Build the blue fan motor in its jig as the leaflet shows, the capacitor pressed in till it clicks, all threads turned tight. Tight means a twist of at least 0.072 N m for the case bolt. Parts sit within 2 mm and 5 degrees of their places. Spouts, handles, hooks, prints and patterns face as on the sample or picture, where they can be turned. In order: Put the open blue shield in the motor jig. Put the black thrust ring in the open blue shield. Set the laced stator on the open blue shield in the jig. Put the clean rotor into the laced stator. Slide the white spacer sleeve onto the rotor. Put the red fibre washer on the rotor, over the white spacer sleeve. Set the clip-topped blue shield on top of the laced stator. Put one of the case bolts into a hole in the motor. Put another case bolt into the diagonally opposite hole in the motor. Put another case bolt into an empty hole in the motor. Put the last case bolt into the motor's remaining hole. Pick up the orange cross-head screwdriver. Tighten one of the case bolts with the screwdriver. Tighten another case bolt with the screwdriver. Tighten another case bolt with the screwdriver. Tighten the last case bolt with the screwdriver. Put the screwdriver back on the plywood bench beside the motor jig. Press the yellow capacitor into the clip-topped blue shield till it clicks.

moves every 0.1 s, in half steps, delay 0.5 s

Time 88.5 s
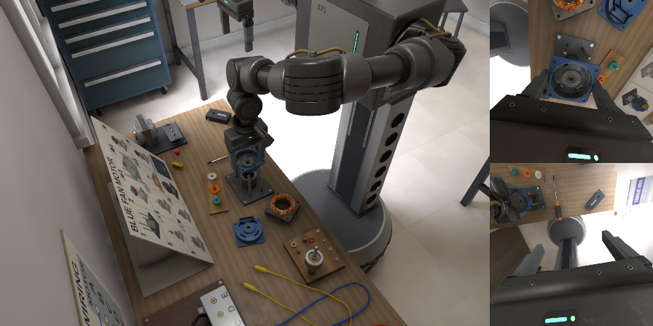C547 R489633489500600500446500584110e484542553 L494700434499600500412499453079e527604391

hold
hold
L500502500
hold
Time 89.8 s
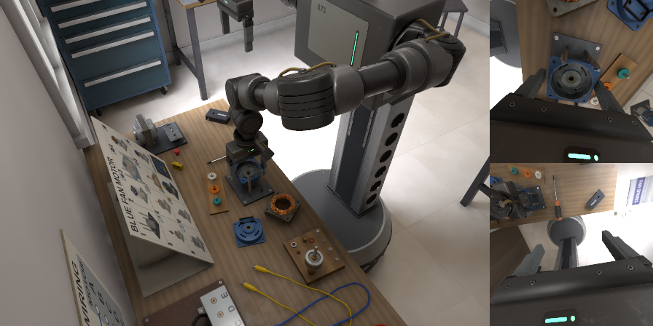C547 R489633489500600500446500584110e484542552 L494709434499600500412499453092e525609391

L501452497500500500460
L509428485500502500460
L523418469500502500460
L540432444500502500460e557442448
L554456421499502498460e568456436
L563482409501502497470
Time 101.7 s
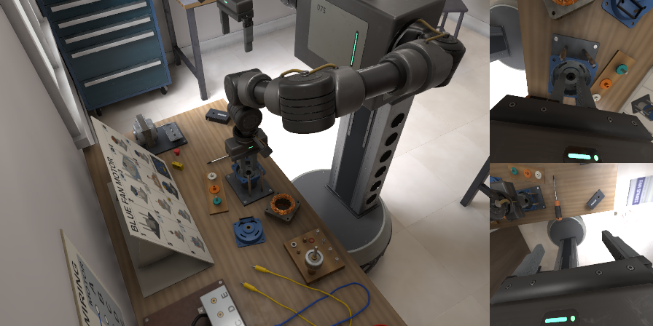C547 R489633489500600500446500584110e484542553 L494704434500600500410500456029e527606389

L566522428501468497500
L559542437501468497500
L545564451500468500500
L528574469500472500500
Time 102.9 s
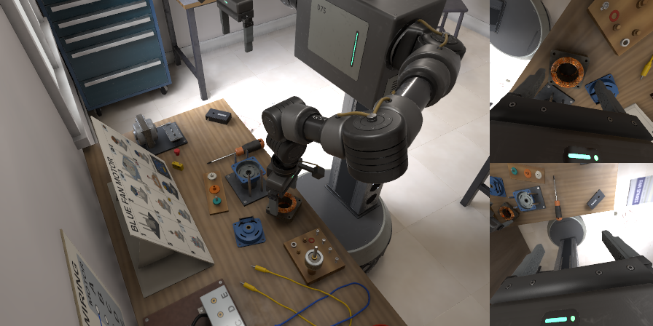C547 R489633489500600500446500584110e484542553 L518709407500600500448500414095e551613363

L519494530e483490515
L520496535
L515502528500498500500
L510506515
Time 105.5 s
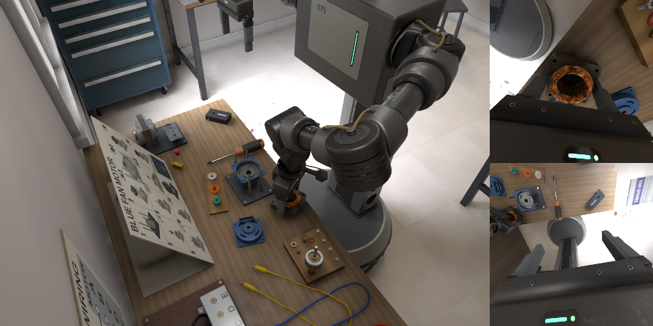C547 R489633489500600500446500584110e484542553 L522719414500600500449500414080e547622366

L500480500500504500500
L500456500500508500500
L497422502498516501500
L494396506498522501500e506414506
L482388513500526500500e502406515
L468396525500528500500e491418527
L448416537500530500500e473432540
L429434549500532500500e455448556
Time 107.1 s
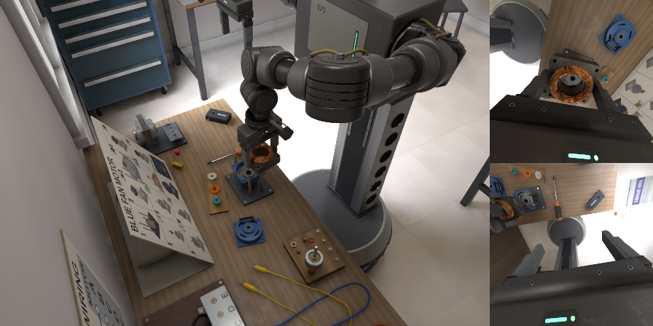C547 R489633489500600500446500584110e484542552 L499687430501600500416501445080e533596385

Le502496499
L501494502
hold
hold
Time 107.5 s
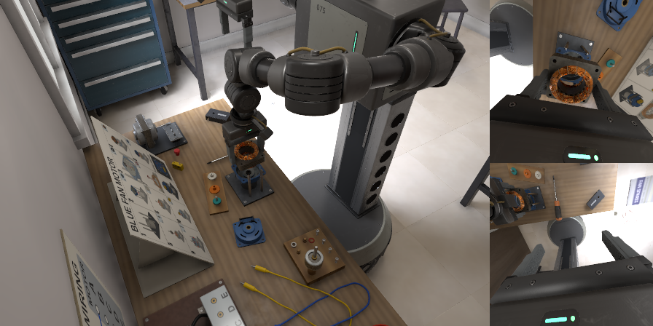C547 R489633489500600500446500584110e484542553 L494693434500600499412500452080e528600390

L503508501
L503520501
L503532501499502498500
L500534500
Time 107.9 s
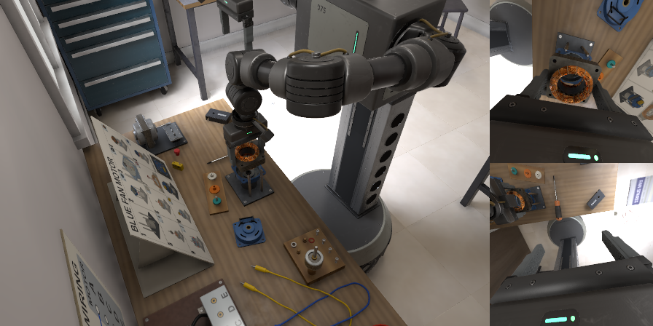C547 R489633489500600500446500584110e484542553 L494693434500600500412500452080e528600390

L501530502500500500500
L501520502
L501508502
hold
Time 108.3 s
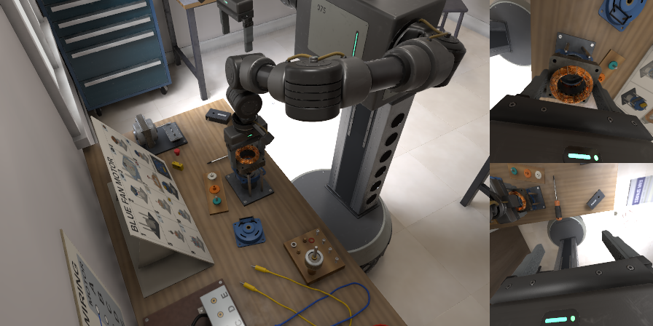C547 R489633489500600500446500584110e484542553 L494697434500600500412500453080e527603390

hold
hold
hold
hold
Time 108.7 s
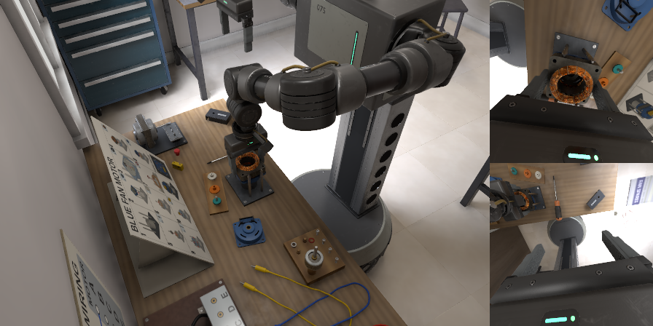C547 R489633489500600500446500584110e484542553 L494703434500600500412500453080e526608390

L501492502
hold
L501492502
hold
hold
L501500502
L501504502
L501504502
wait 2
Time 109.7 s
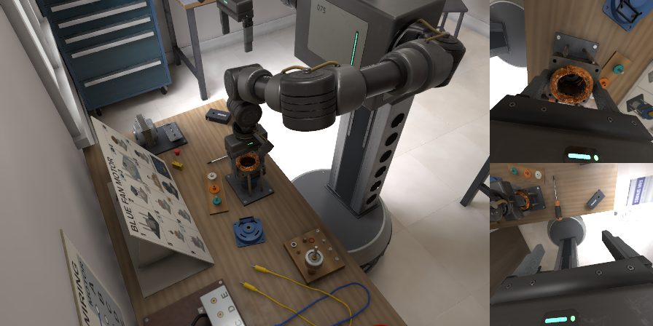C547 R489633489500600500446500584110e484542553 L494703434500600500412500453080e526608390

L500502500500500500512
hold
hold
hold
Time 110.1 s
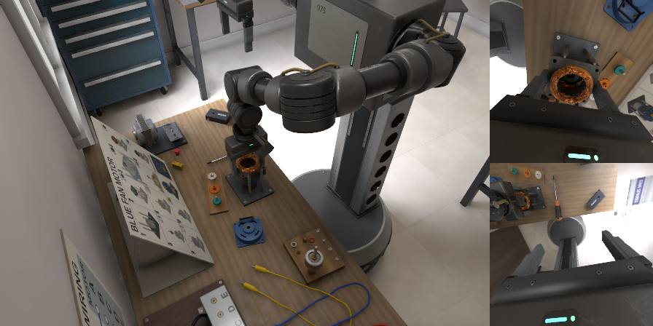C547 R489633489500600500446500584110e484542553 L494704435500600500412500453080e526609390

hold
hold
hold
hold
hold
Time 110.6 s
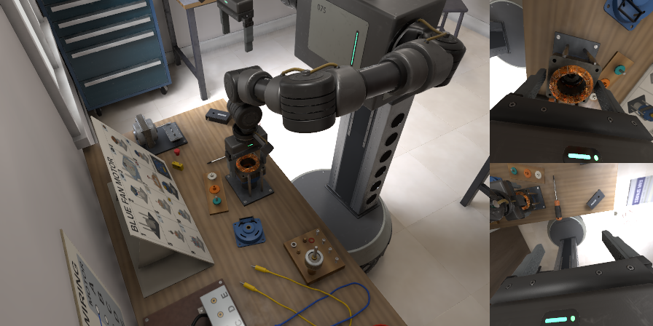C547 R489633489500600500446500584110e484542553 L494705435500600500412500453092e526609390

hold
L502500499
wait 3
L500478500e502478503
L500450500500500500460
L502418499500500500460
L506404491500500500460
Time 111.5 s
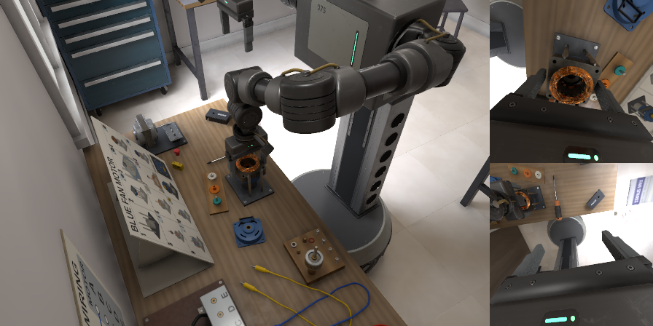C547 R489633489500600500446500584110e484542553 L494705434500600500412500453092e526609390

L521414461500502500460
L536438430500502500469e564438451
L550468407e576446441
L555488399e579470434
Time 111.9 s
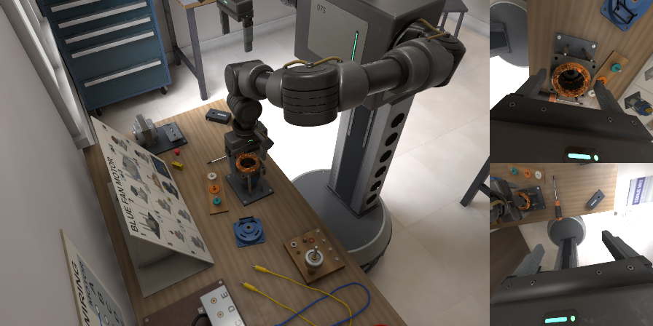C547 R489633489500600500446500584110e484542552 L494696434500600500412500453076e528602390

L556498397502502499500e581492430
L556498397
L556498397499502498500
L554498398
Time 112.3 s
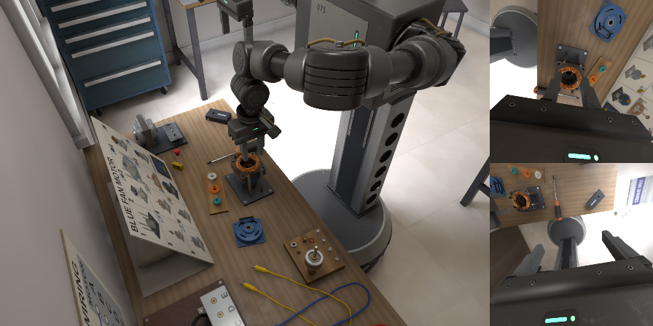C547 R489633489500600500446500584110e484542553 L501682422500600500411499454030e540589381

L556498397
L556498397500502500500e591504457
L556498397
L554498398
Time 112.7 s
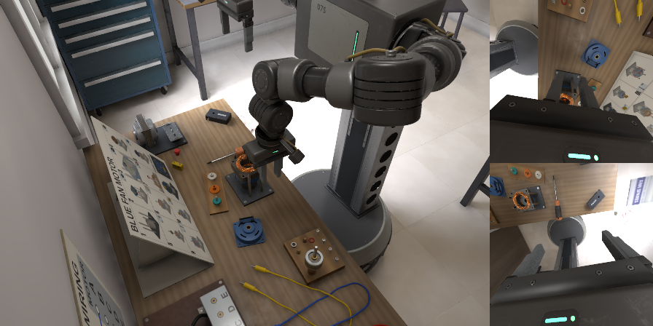C547 R489633489500600500446500584110e484542553 L512682401500600501411500455030e557588366

L554504402
L548510411498502501500
L532520438
L516526466e516512495
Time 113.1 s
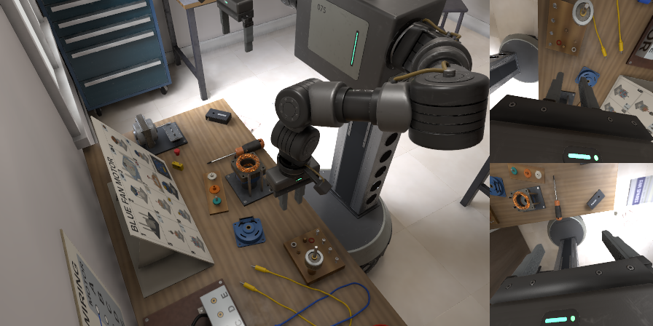C547 R489633489500600500446500584110e484542553 L523681379500600501410500456030e576590357

L507520489499500498500
hold
hold
hold
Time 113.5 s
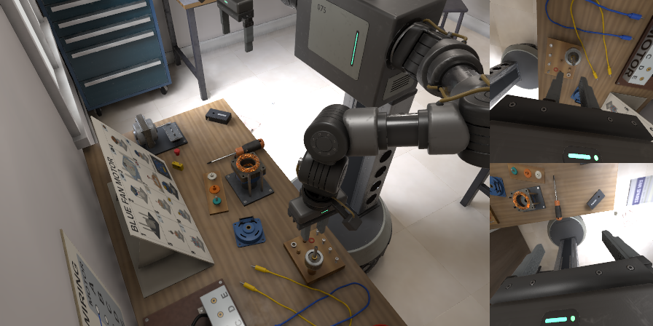C547 R489633489500600500446500584110e484542552 L533683361499600501410500457030e590594352

L500500500
L500508500
L498524501
L498538501
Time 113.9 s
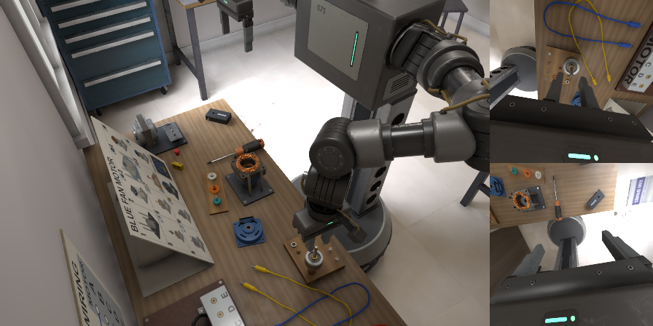C547 R489633489500600500446500584110e484542553 L534686360500600500410500457030e590595352

L500544500
L500540500
L500530500
L500518500
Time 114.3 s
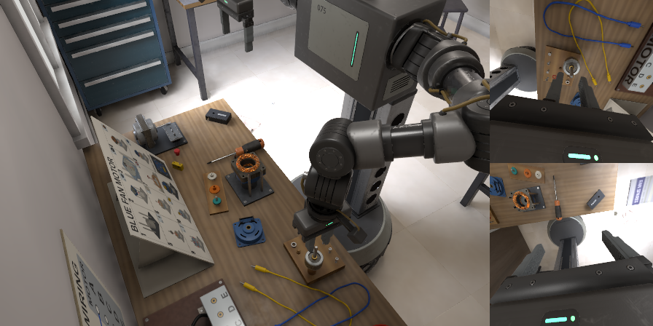C547 R489633489500600500446500584110e484542553 L534688360500600500410500457030e590596352

hold
hold
hold
L500500500500500500477
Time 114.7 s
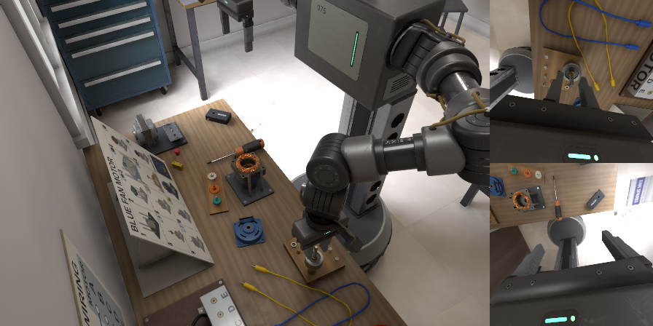C547 R489633489500600500446500584110e484542553 L534696360500600500410500457030e588601351

hold
hold
hold
hold
hold
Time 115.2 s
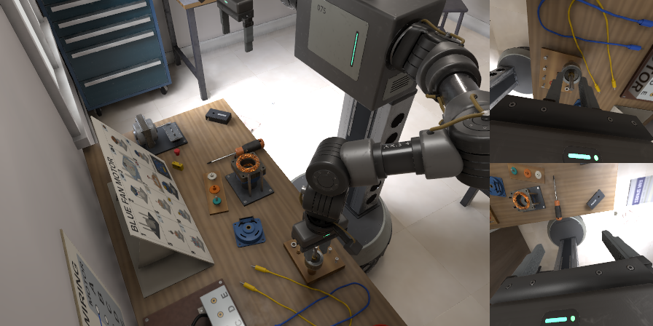C547 R489633489500600500446500584110e484542553 L534697360500600500410500457030e588601350

hold
L500498500498500501497
L500498500498500501505
L500498500500500500500
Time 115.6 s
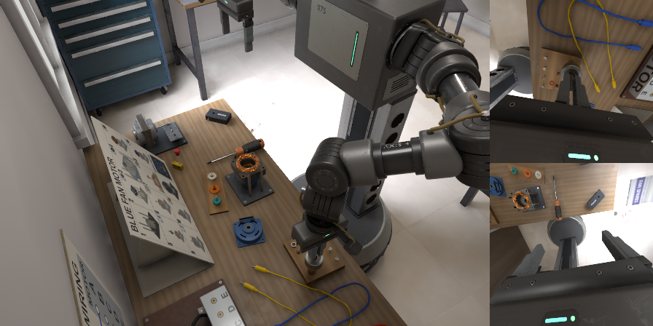C547 R489633489500600500446500584110e484542553 L534697360500600500410500457007e588601350

hold
hold
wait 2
L499498503
hold
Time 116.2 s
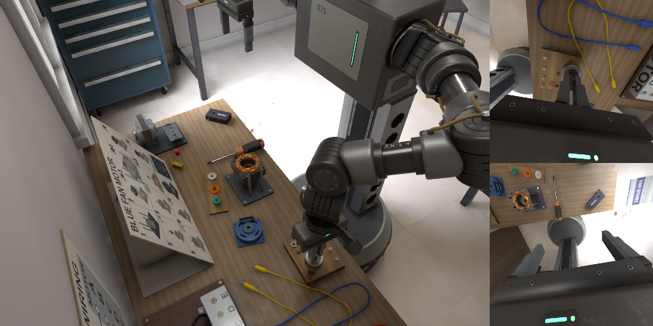C547 R489633489500600500446500584110e484542553 L534697360500600500410500457007e588601350

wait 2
L500476500
L500454500
L500434500
L501424502e514456510
L499414503e513450513
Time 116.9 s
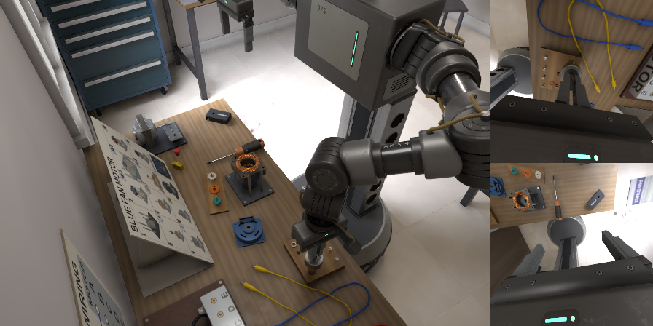C547 R489633489500600500446500584110e484542553 L534697360500600500410500457007e588601351

L498406501e512448516
L499398503e512436523
L497392507e510424531
L485402528e495426536
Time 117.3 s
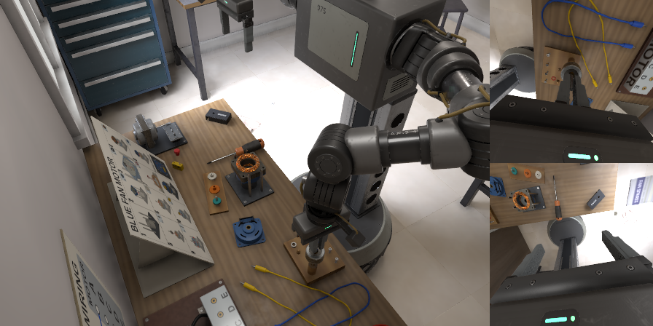C547 R489633489500600500446500584110e484542553 L534685360500600500410500457007e590595352

L471424556e474430542
L457456581e454446540
L448482594e441466534
L445498601e432480531
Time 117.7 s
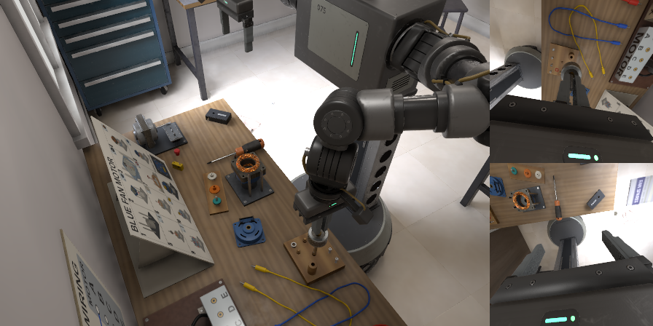C547 R489633489500600500446500584110e484542553 L533665360500600500410500457007e593582356

L446500602e429484533
L448500601e426488537
L446500602e423490543
L446498602e424490548
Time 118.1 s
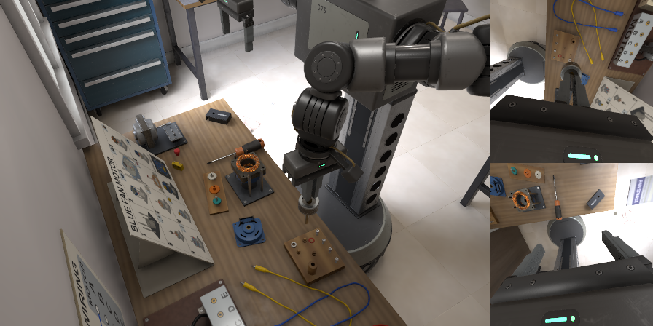C547 R489633489500600500446500584110e484542553 L526655375500600499410500457007e585571364

L446498602e424490552
L446498602e425492557
L447498600e426496563
L447502600e428500566
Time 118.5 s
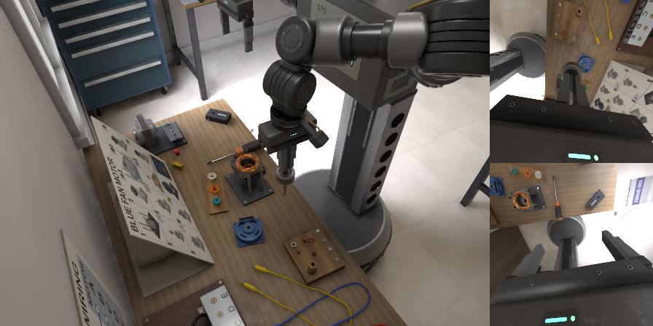C547 R489633489500600500446500584110e484542553 L515655396500600499410500457007e569568372

L448510598e429506568
L459540578e432528550
L472572553e437554523
L485594526
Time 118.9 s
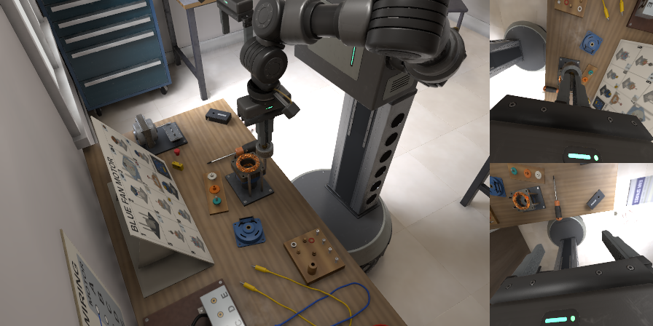C547 R489633489500600500446500584110e484542552 L504655417500600500410500457007e554566384

L495596508
L502578499
L503552498
L502524499
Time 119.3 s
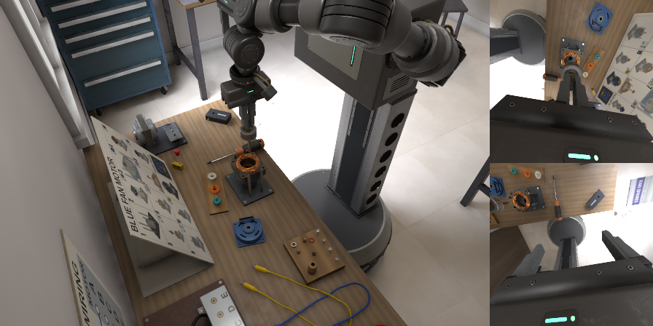C547 R489633490500600500446500584110e484542553 L495663434500600499410500457007e539572395

hold
hold
hold
hold
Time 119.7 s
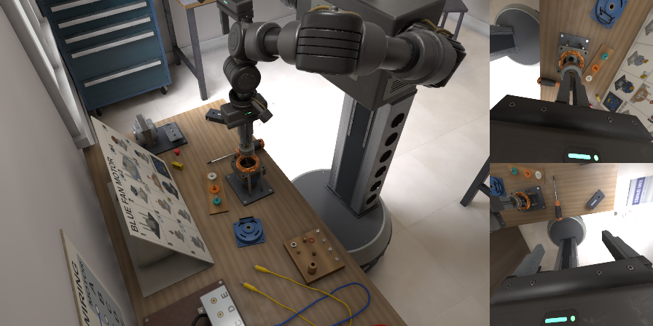C547 R489633489500600500446500584110e484542553 L494679435500600500410500457007e532583394

hold
L503502501
L502506499
L502510499
L500510500
L500510500
L500510500
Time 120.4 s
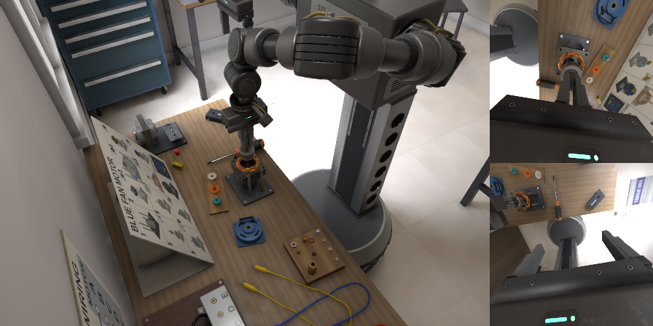C547 R489633489500600500446500584110e484542553 L494680435500600500410500457007e532584394

L500510500
L503510501
L502510499
L500510500
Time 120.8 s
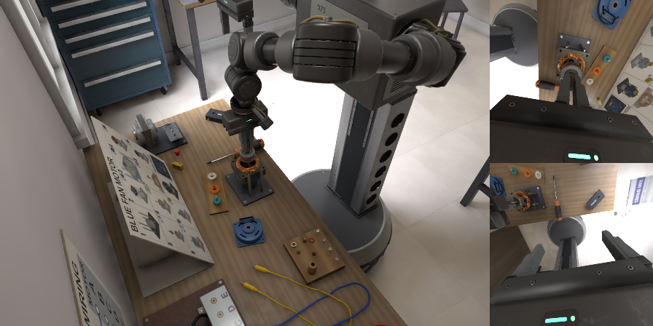C547 R489633489500600500446500584110e484542553 L494683434500600500410500457007e531586393

L500510500
L501510502
L500510500
L500510500
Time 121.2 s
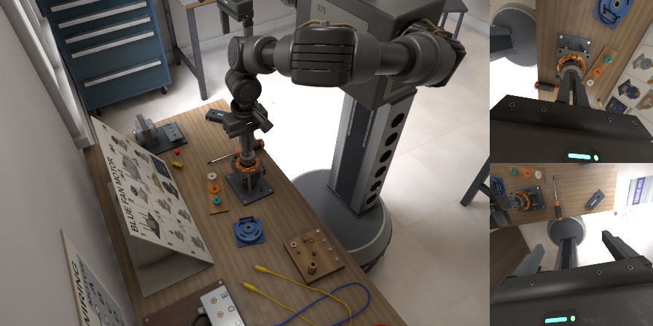C547 R489633489500600500446500584110e484542553 L494685434500600500410500457007e531588393

L500510500
L501510502e496502505
L500510500
L500510500
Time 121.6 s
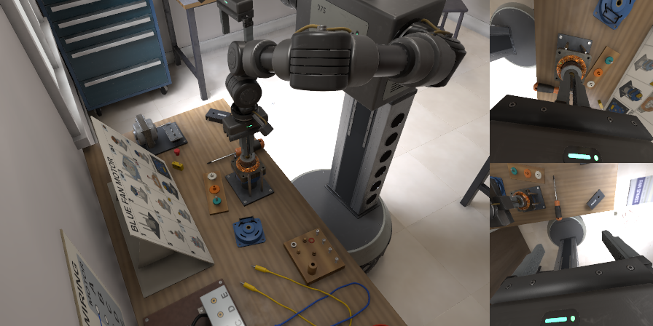C547 R489633489500600500446500584110e484542553 L494688434500600500410500457007e530590393

L500510500
L500510500
L502510499
L501510502
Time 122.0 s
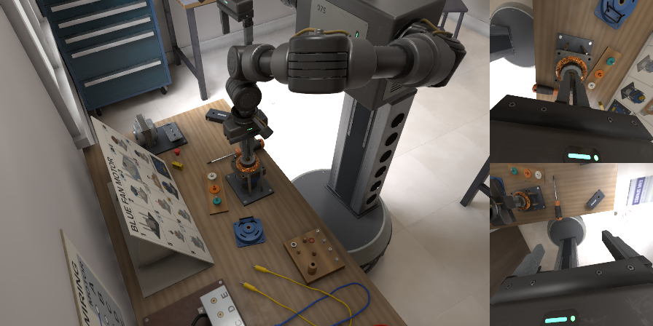C547 R489633489500600500446500584110e484542553 L494691434500600500410500457007e529591393

L501510502
L500510500
L500510500
L500508500
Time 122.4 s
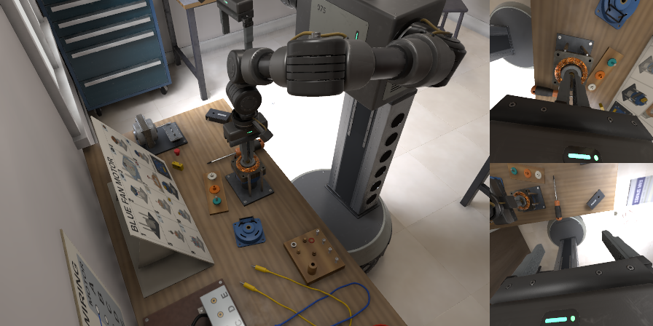C547 R489633489500600500446500584110e484542553 L494693434500600500410500457007e528593393

L501504502
L500498500
hold
hold
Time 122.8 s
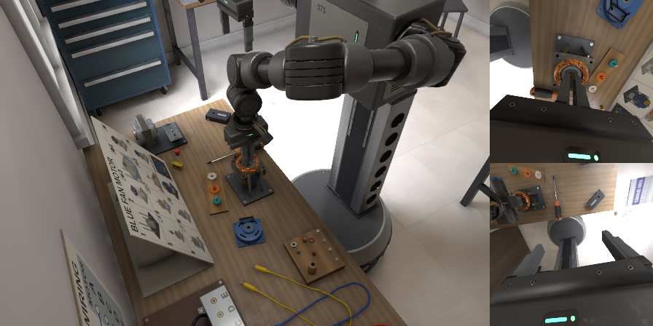C547 R489633489500600500446500584110e484542553 L494696434500600500410500457007e528595393

hold
hold
hold
L501500502500500500515
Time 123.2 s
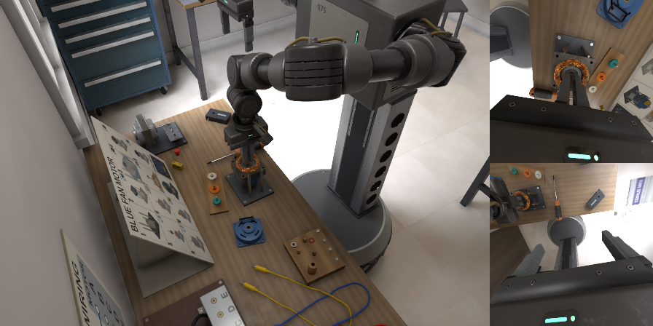C547 R489633489500600500446500584110e484542552 L494696434500600500410500457007e528595393

hold
hold
hold
hold
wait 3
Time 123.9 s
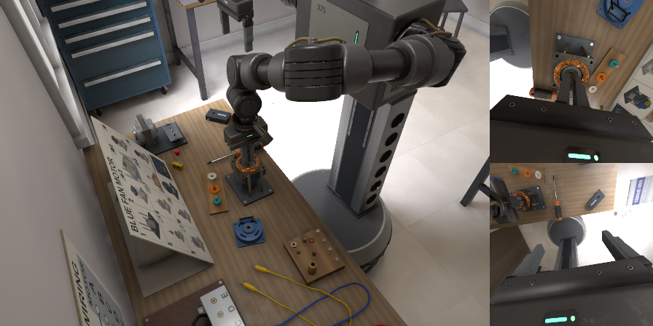C547 R489633489500600500446500584110e484542553 L494696435500600500410500457017e528595393

hold
hold
L502500499
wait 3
L500478500
L502456496500500500504
L511444479
L523452455
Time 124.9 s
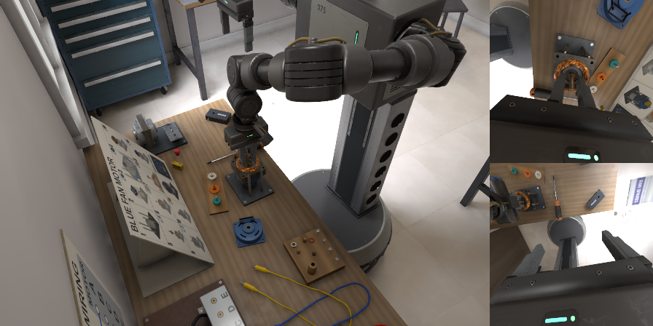C547 R489633489500600500446500584110e484542553 L494696434500600500410500457022e528595393

L537482427
L548516411e556504432
L552534402e560516427
L552538402e562522430
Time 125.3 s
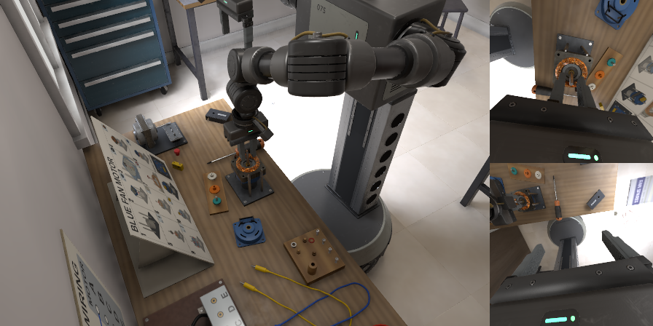C547 R489633489500600500446500584110e484542553 L495689433500600500410500457026e531590391

L553540403e565528431
L552540406e567528437
L551540404e568526443
L550542403e570532446
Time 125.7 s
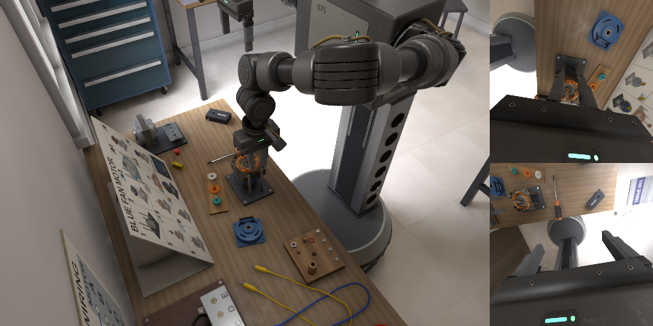C547 R489633489500600500446500584110e484542553 L504689416500600500410500457026e542590378

L549546408e574552444
L543548419500498500500e567554453
L530546443e543542471
L516536469e518528487
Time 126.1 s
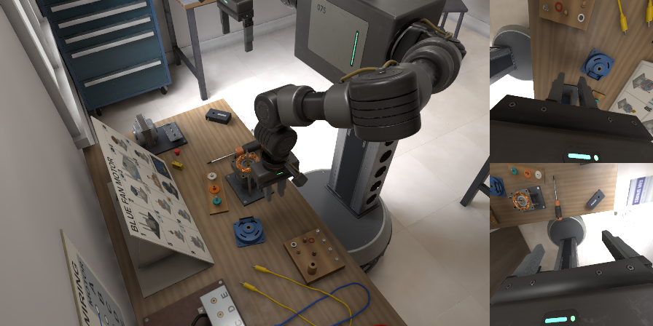C547 R489633489500600500446500584110e484542553 L514698396500600500410500457026e556595365

L505520490
hold
L500500500
hold
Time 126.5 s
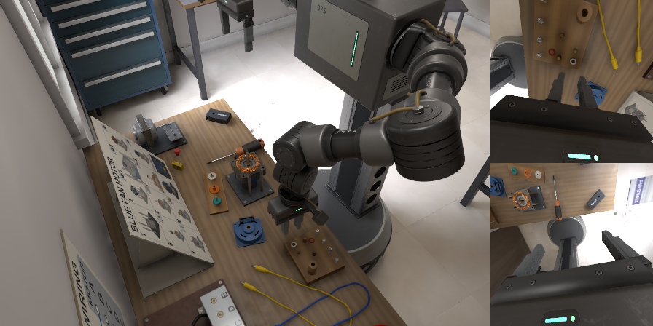C547 R489633489500600500446500584110e484542553 L523707379500600501410500456026e569605355

hold
L500512500e501518497
L500524500e501532494
L500532500e500538496
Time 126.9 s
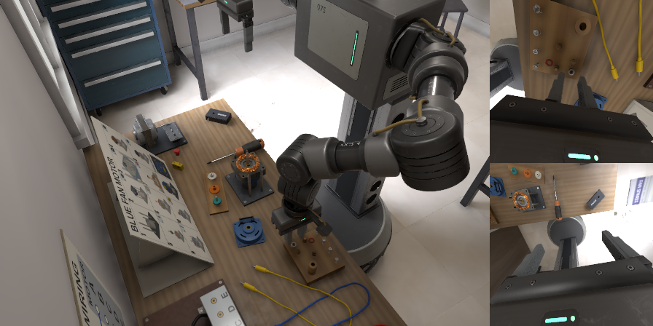C547 R489633489500600500446500584110e484542552 L524710378500600500410500456026e569607355

L500530500
L501526502
L500518500498500501500
hold
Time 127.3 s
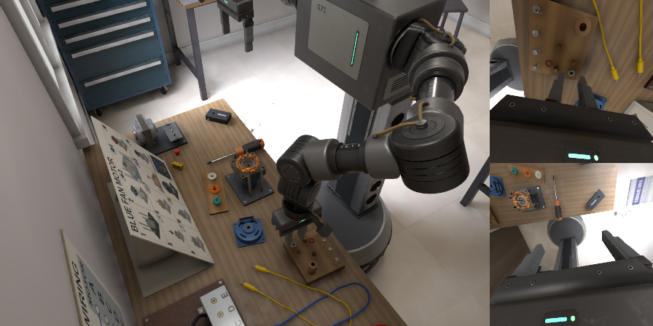C547 R489633489500600500446500584110e484542552 L524712378500600500410500456026e570610354

hold
hold
L500500500500500500497
hold
